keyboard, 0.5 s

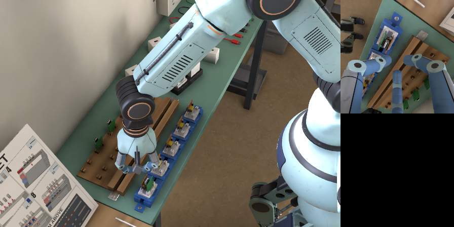R -85 931 620, -4 100 0, -90 -3 43, 25, tips 0 -20 146, 18 11 147, -17 10 147. Base. Camera 1031, 0 76 65, 100 0 0

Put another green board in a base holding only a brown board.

> a79 f3 w79 l2
